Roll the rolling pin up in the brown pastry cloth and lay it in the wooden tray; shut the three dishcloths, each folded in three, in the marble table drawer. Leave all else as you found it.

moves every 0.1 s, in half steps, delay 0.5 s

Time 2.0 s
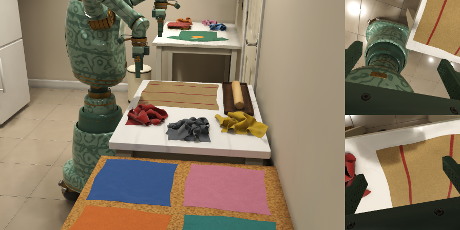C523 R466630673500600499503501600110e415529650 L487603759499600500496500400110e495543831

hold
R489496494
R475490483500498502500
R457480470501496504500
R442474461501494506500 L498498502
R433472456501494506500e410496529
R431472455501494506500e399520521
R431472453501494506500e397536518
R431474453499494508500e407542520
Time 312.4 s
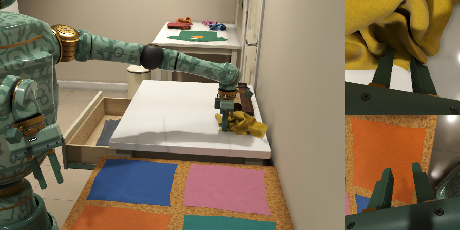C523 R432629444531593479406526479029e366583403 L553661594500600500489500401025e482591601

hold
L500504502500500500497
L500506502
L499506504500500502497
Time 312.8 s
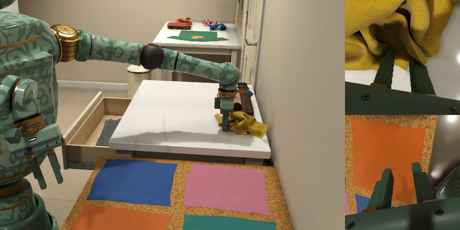C523 R432629444531593479406526479029e366583403 L553661594500600500490500400022e482591600

hold
L499504504500500500497
hold
L499506504500500500497
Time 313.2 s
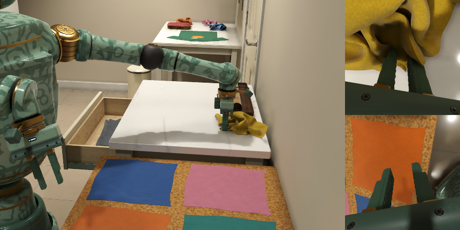C523 R432629444531593479406526479029e366583403 L553661594501600500490500401017e482591601

hold
hold
hold
L499506504502500500497
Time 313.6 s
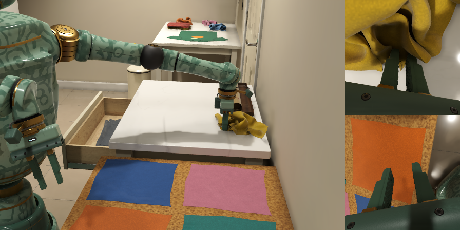C523 R432629444531593479406526479029e366583403 L553661595500600499490499401011e482591600

hold
L499504504
hold
L499506504
hold
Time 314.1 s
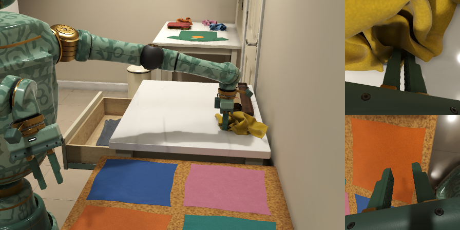C523 R432629444531593479406526479029e366583403 L553661595500600499490499401007e482591600

L497506504
hold
hold
hold
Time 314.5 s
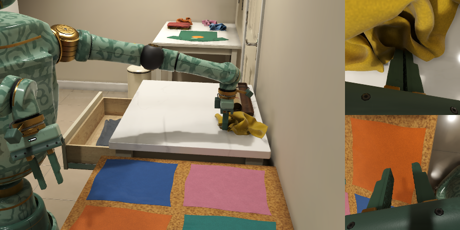C523 R432629444531593479406526479029e366583403 L553661595500600500490500401002e482591600

hold
hold
hold
L499504504
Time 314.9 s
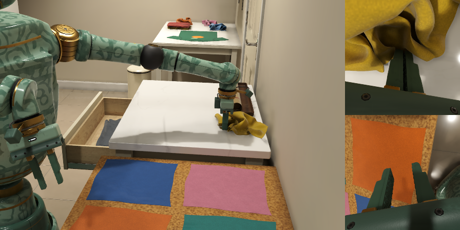C523 R432629444531593479406526479029e366583403 L553661595500600500490500401002e482591600

hold
L497506504
L498506502
hold
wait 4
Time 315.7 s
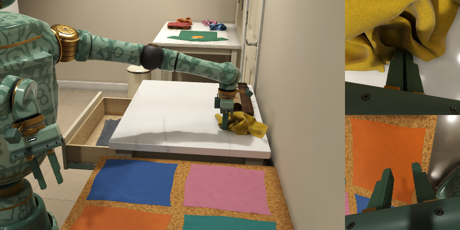C523 R432629444531593479406526479029e366583403 L553661595500600500490500401002e482591600

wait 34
L496488501
L489474502
L482468501
L469470501498502500500
L459476501498502498500
L449484503
L440488504498500498500
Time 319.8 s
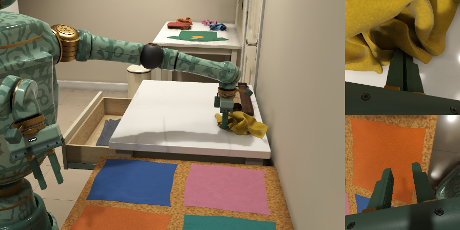C523 R432629444531593479406526479029e366583403 L553660595500600500490500401002e482591601

L437490501
L437492501500500498500
L438494503500502498500
L440496504498506500500
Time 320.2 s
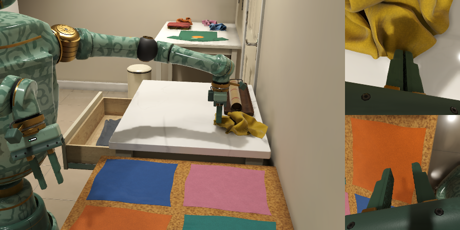C523 R432629444531593479406526479029e366583403 L546654596502600500489500401002e477587614

L442498506498510500500
L441498510500512500500
L441496512500512500500
L443496512500512498500
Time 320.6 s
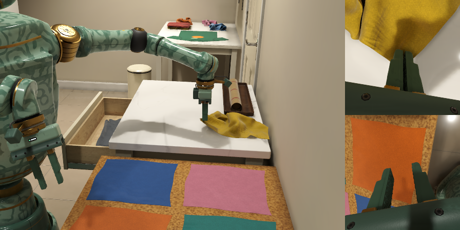C523 R432629444531593479406526479029e366583403 L532652596504600500489501401002e468582628

L443498514500512498500
L444500517500512500500
L446498517500510500500
L448498519500512500500e460478521
